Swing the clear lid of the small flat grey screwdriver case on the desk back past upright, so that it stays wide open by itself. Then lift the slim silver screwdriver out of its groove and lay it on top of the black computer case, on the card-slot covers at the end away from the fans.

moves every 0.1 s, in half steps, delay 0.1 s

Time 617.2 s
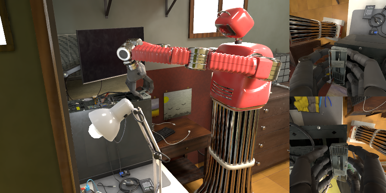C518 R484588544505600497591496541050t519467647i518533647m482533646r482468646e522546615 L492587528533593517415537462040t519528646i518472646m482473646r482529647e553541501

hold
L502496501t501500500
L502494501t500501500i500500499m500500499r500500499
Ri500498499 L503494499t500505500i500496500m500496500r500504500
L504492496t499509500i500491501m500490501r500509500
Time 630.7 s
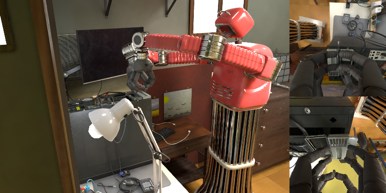C518 R486586540522585452590501543045t518472646i518533647m482524647r482476647e520559632 L491579523500600500410500457003t519510631i518491631m482491631r482510631e562528481

Rt500527489i500458482m500466482r500534482
Rt500523491i500465485m500477488r500522489
Rt500523492i500469489m500488496r500512496
Rt500520493i500473491m500492498r500508498
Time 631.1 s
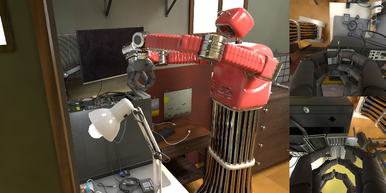C518 R487586540522585452590501543035t518474646i518525645m482505639r482495639e520559632 L491579523500600500410500457003t519510631i518491631m482491631r482510631e562528481

Rt500518495i500476493m500495499r500505499 Lt500498499r500493496
Rt500516496i500479494m500497499r500503499
Rt500513497i500482496m500499500r500500501
Rt500511497i500486497m500502501r500497501
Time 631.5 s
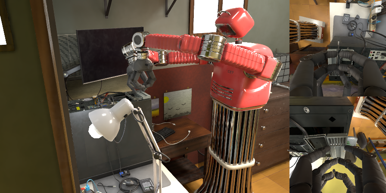C518 R487586540523585452590500543034t518474646i518525645m482506641r482494641e520559631 L491579523500600500410500457003t519510631i518491631m482491631r482510631e562528481

Rt500509498i500489498m500505502r500495502
Rt500507498i500492498m500507502r500493502
Rt500505499i500494500m500508503r500492503
Ri500495500m500507502
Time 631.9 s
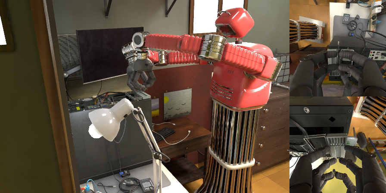C518 R487586540523585452590500543035t518474646i518525645m482511643r482488643e520559631 L491579523500600500410500457003t519510631i518491631m482491631r482510631e562528481

Ri500494499m500503501r500497501
Rt500506499i500493499m500500499r500501500
hold
hold
R501508498499500502500t500503500i500497500m500500501r500499500
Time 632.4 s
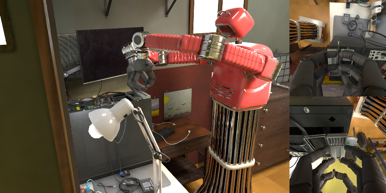C518 R487586540523585452590500543035t518474647i518524646m482515644r482485645e520559631 L491579523500600500410500457003t519510631i518491631m482491631r482510631e562528481

R501506498498500504500t500499500i500499500m500501501
R501506498497500505500i500501500m500502501r500498500
Rt500498500r500498500
R501508498i500501500m500502500r500498500
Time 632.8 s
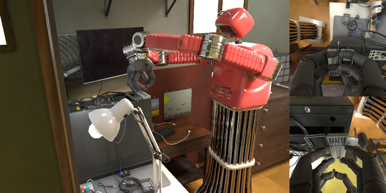C518 R487586540520585451590503543036t518473647i518525645m482516645r482484645e520559632 L491579523500600500410500457003t519510631i518491631m482491631r482510631e562528481

R501512498t500498500i500502501m500503500r500497500
R501514498t500494500i500506502m500507501r500493501
R501516498t500489499i500512502m500515501r500485501
R499516497t500485499i500518502m500518501r500482501
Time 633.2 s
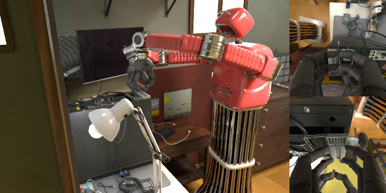C518 R487586539520585451590503543042t518471646i518529645m482520645r482479645e520559633 L492578523499600500410499457003t519510631i518491631m482491631r482510631e562527481

R498514499t501483500m500515501r500485501
Rt501486501i500505501
R502508501t501487501i500498500
Ri500496500m500502500
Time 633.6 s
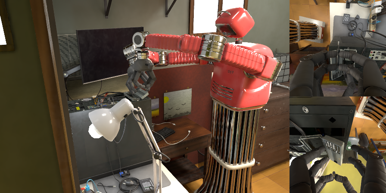C518 R487587539519585450590505543067t518460645i518542647m482537646r482463646e520560633 L492578523499600500410499457003t519510631i518491631m482491631r482510631e562528481

Rt501492501r500499500
hold
Rt502494501i500499500
Rt502495501
Rt502496501
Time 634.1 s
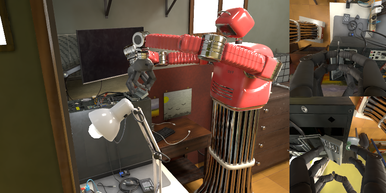C518 R487587539519585450590505543066t518456646i518539647m482538646r482462646e520560634 L492578523499600500410499457003t519510631i518491631m482491631r482510631e562528481

Rt501497502
hold
Rt501498501
hold
R500508500t501498500
R500506500t501499500
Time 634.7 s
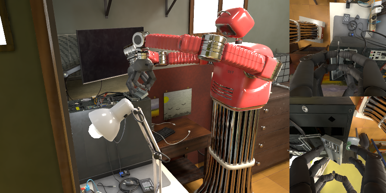C518 R487587539518585450590506543066t519457647i518539647m482538646r482462646e520560634 L491579523499600500410499457003t519510631i518491631m482491631r482510631e562528481

R502504501 L501498498
R504502502t501500500 L502496496
R505500503 L503496495
R505500503t500501500 L504496496
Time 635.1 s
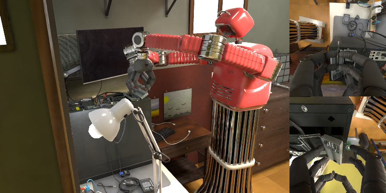C518 R487587539519585450590505543066t519456647i518539647m482538646r482462646e520560634 L491579522500600500410500457003t519510631i518491631m482491631r482510631e562527481

R507498504t500502500 L504494496
R509494504i500498500m500498500r500502500 L505494494
R510492503498500499500t500505500i500494500m500494500r500505500 L506494492
R512490499496500503500t500508500i500491500m500491500r500509500 L507494490
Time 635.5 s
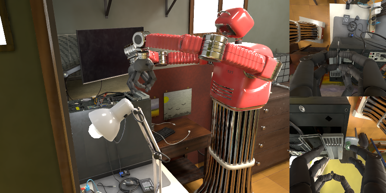C518 R488586540520585451590504543064t519458647i518538647m482537646r482463646e520560634 L492578521500600500410500457003t519510631i518491631m482491631r482510631e563527480

R513492497492498507500t500510500i500489500m500489500r500511500 L507492490
R513494495490498511500t500511500i500488500m500488500r500512500 L507492490
R513496497490500511500t500511500i500488500m500488500r500512500 L506494492
R512496495491500509500t500511500i500495500m500495500r500505500 L506494492
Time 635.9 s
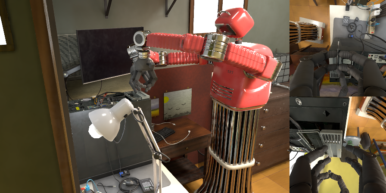C518 R490585539516583447590511543044t519468647i518528647m482527647r482473647e520561638 L493577519500600500410500457003t519510631i518491631m482491631r482510631e564527478

R509498495491500509500t500498500i500495500m500495500r500505500 L505494494
R509498495492500507500t500504498i500493498m500493498r500506498 L504496496
R507498499t500512496i500481494m500482494r500518494
R504498500499500502500t500505500i500499500m500499500r500501500 L503496499
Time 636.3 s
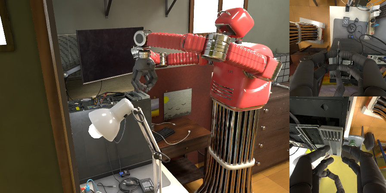C518 R491585538510580441588520542026t519475646i518518646m482517646r482482646e521563642 L494577517500600500410500457003t519510631i518491631m482491631r482510631e565527476

Rt500502502m500504502 L503496499
Rt500499501i500503501m500503502r500497502
Rt500501500i500504501m500504501r500496501
hold
Rr500497501
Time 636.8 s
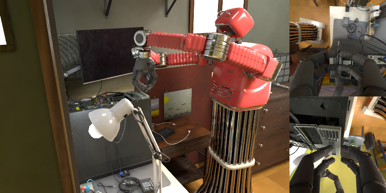C518 R492585538510580441588520542018t519482646i518515646m482515646r482485646e521564642 L494577517500600500410500457003t519510631i518491631m482491631r482510631e565526476

hold
R504500502
R504502502
R502504501
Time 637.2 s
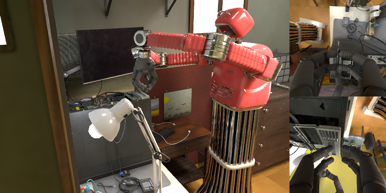C518 R492586538510580441588520542020t519482646i518518646m482518646r482482647e521564642 L494577517500600500410500457003t519510631i518491631m482491631r482510631e565526476

R502504501
hold
R502500501
hold
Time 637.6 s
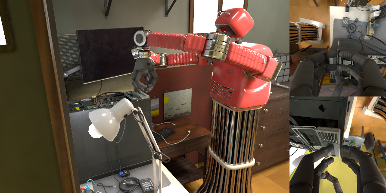C518 R492587538510580441588520542020t519482646i518518646m482518646r482482647e521564643 L494577517500600500410500457003t519510631i518491631m482491631r482510631e565526476

hold
Rt499500501 Li500507496r500492495
hold
hold
R503496499
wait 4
Rt501504500i500498500m500498500r500503500
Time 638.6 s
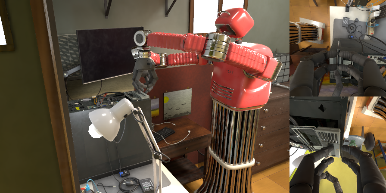C518 R492587538510580441588520542020t518482647i518518646m482518646r482482647e521564642 L494577517500600500410500457003t519510631i518491631m482491631r482510631e565526476

R500498500t501506500i500496500m500496500r500505500
Rr500505500
Rt500507499i500496500m500496500r500505500
Rt500507499i500496500m500496500r500505500
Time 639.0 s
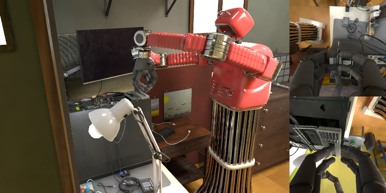C518 R491586538510580441588520542014t518485647i518515646m482515646r482486647e521564642 L494577517500600500410500457003t519510631i518491631m482491631r482510631e565526476

R504500502500500500500t500502499i500501500m500496500r500505500
Rm500496500r500505500
Rm500496500r500505500
Rm500496500r500505500
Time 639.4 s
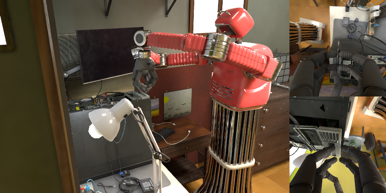C518 R491587538509580441588521542013t518486647i518515647m482510646r482491647e521564643 L494577517500600500410500457003t519510631i518491631m482491631r482510631e565526476

Rm500495500
R502498501m500495500
Rt500509497i500488496m500489495r500512494
R503496499t500518491i500475488m500477486r500525485
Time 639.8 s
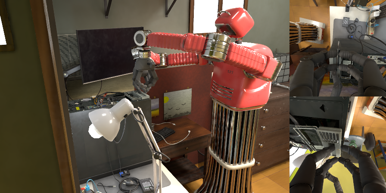C518 R491587538510580441588521542013t518486647i518516646m482507647r482494647e521564642 L494577517500600500410500457003t519510631i518491631m482491631r482510631e565526476

Rt500526485i500464479m500466475r500536474
R502496501t500523487i500468481m500470479r500532477
R502494501t501516493i500477489m500478487r500524486
Rt501509496i500485493m500484491r500519490
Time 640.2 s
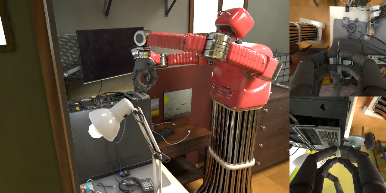C518 R492586538510580441588521542002t518492644i518510645m482505645r482496646e521564642 L494577517500600500410500457003t519510631i518491631m482491631r482510631e565526476

R502494501t501510496m500483491
R502492501i500487494
R502490501t500508496i500488495m500484492r500517491
R503490499
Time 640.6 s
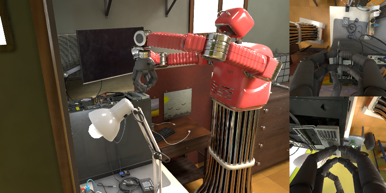C518 R491585538510580441588520542000t519492645i518508644m482506646r482496646e521564642 L494577517500600500410500457003t519510631i518491631m482491631r482510631e565526476

hold
R502494501
hold
hold
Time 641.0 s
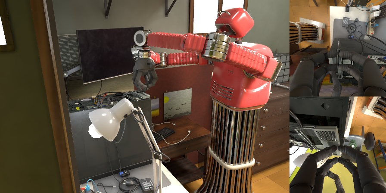C518 R491585538510580441588520542000t519491645i518508644m482506646r482496646e521563642 L494577517500600500410500457003t519510631i518491631m482491631r482510631e565526476

R499488506
R496482512
R494484517
R493490519t500510495i500488494m500482491r500519490
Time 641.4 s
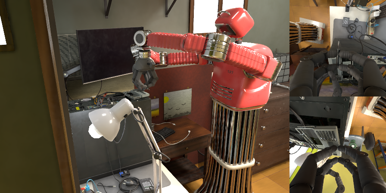C518 R491583539510580441588520542000t519491645i518508644m482506646r482496646e521563643 L494577517500600500410500457003t519510631i518491631m482491631r482510631e565526476

R493490519t500513493i500484491m500479488r500523487
R492490521t500515492i500481489m500475485r500526484
R490492520t500518490i500477487m500472483r500529481
R490494520t500520488i500474484m500469480r500532478
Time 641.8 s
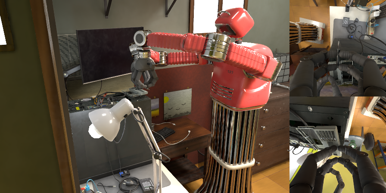C518 R489582543510580441588520542000t519491645i518507644m482506646r482496646e521562645 L494577517500600500410500457003t519510631i518491631m482491631r482510631e565526476

R490494520t500523486i500471481m500467476r500535475
R491494518
R496496512m500467477
hold
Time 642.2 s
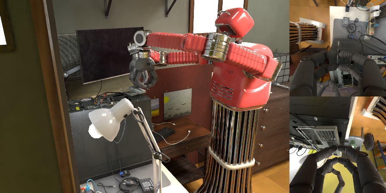C518 R486581547510580441588520542000t519491645i518507644m482505645r482496646e521562647 L494577517500600500410500457003t519510631i518491631m482491631r482510631e565526476

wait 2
R502496501 L501498503
R501496503 L499500506
R499494506 L495500511
R500494509 L493502514
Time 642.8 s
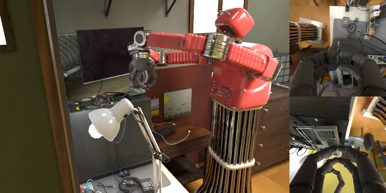C518 R486581548510580441588520542000t519491645i518507644m482505645r482496646e521562648 L493577517500600500410500457003t519510631i518491631m482491631r482510631e564527476

R499494511 L492504516
R496494512 L491504518
R496494512 L490504520
R496494512 L488506519
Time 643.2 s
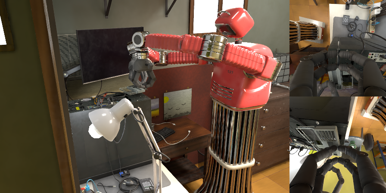C518 R485581550510580441588520542000t519491645i518507644m482505645r482496646e522562649 L491578521500600500410500457003t519510631i518491631m482491631r482510631e562528480

R497494510 L491506518
R498494508 L493504514
R499494506 L495500511
L498498508
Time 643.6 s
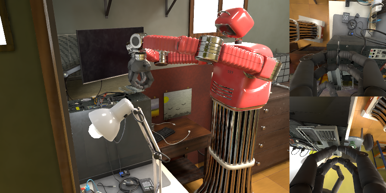C518 R484580552510580441588520542000t519491645i518507644m482505645r482496646e522561650 L489580524500600500410500457003t519510631i518491631m482491631r482510631e560529484

R501496503 L500498504
hold
hold
hold
R497488516
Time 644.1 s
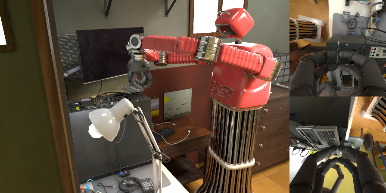C518 R483580552510580441588520542000t519491645i518507644m482505645r482496646e522561650 L488581525500600500410500457003t519510631i518491631m482491631r482510631e560529486

R488480534500504500500
R480470550499508502500
R478468558499514502500
R482474558500522500500
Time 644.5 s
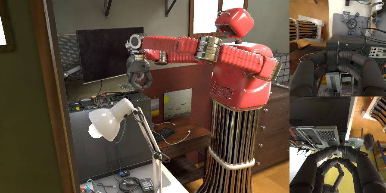C518 R481577559508580440590521540000t519491645i518507644m482505645r482496646e523560654 L488581525500600500410500457003t519510631i518491631m482491631r482510631e560529486

R488484552500530500500
R491490545500534500500 L499500506
R495492542500534500500 L496504512
R496494540500532500500 L495508515500502500500
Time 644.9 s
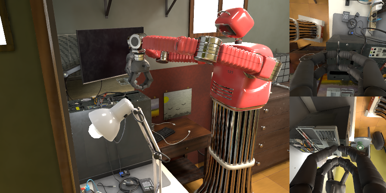C518 R477573570495580440596521520000t519491645i518507644m482505645r482496646e526559664 L488581526500600500410500457003t519510631i518491631m482491631r482510631e559529486

R494494539500534500500 L494508517
R494494539500534500500 L494506517
R494494539500534500500 L495506515
R496494540500532500500 L495508515
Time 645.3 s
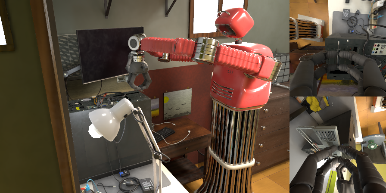C518 R474573579480580443598521494000t519491645i518507644m482505645r482496646e530558673 L486583529500600500409500458003t519510631i518491631m482491631r482510631e558531490

R495494538500532500500 L494510513
R495494538500532500500 L494510513500502500500
R496494536500532500500 L496512512
R496494531499528502500 L498514508
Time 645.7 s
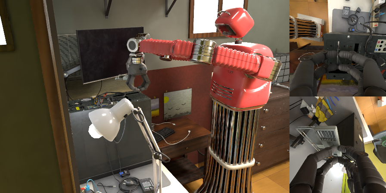C518 R472572588467580450593520471000t519491645i518507644m482505645r482496646e534557680 L484586532500600500409500458003t519510631i518491631m482491631r482510631e556533493

R496494527501522503500 L499516506
R498496521502518501500 L500516504
R499496515500514500500 L500514504
R500496509500508500500 L501506503
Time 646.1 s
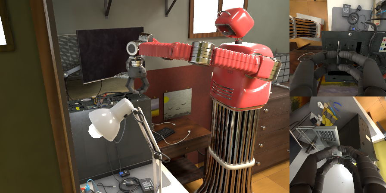C518 R471572594457580457586521454000t519491645i518507644m482505645r482496646e537557683 L483590534500600500409500459003t519510631i518491631m482491631r482510631e555535494

hold
hold
hold
L502498501
L504502502
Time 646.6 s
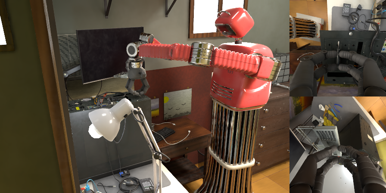C518 R470572595456580458584521451000t519491645i518507644m482505645r482496646e537556684 L483591534500600500409500459003t519510631i518491631m482491631r482510631e555535494

L504504500
L503504499
L502504501
L502504501
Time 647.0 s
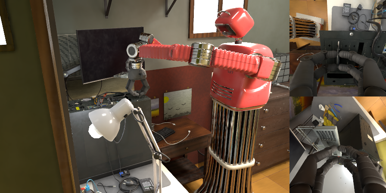C518 R470572595456580458585521451000t519491645i518507644m482505645r482496646e537556684 L483592534500600500409500459003t519510631i518491631m482491631r482510631e555536494

L502496501
hold
hold
hold
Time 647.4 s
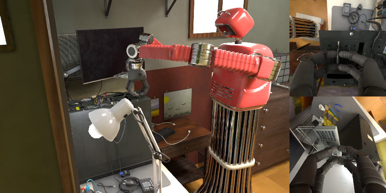C518 R470572595456580458585521451000t519491645i518507644m482505645r482496646e537556683 L483593534500600500409500459003t519510631i518491631m482491631r482510631e555536494

hold
hold
hold
Lt500498500i500506496m500505498
Lt500499500i500503498m500502499r500496498
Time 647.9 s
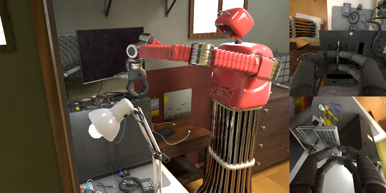C518 R470572595456580458585521451000t519491645i518507644m482505645r482496646e537556683 L483593534500600500409500459003t519510631i518491631m482491631r482510631e555536494

Lt500501500i500499500m500499500r500501500
hold
hold
Lt500503500i500496500m500496500r500503500
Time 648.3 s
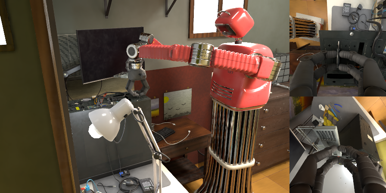C518 R470572595456580458585521451000t519491645i518507644m482505645r482496646e537556683 L483593534500600500409500459004t519511631i518491631m482491631r482510631e555536494

Lt500505500i500494500m500494500r500505500
hold
hold
hold
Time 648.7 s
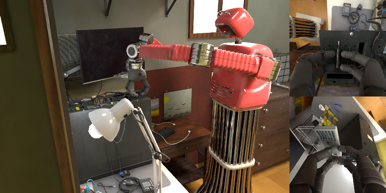C518 R470572595456580458585521451000t519491645i518507644m482505645r482496646e537556684 L483593534500600500409500459014t519515631i518486631m482485631r482515631e555536494

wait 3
L503492499
L503488499
L502482501
L504478502
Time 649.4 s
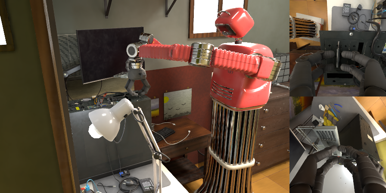C518 R470572595456580458585521451000t519491645i518507644m482505645r482496646e537556684 L483592534500600500409500459015t519516631i518485631m482484631r482515631e555536494

L504472502
L502466501
L502472501
hold
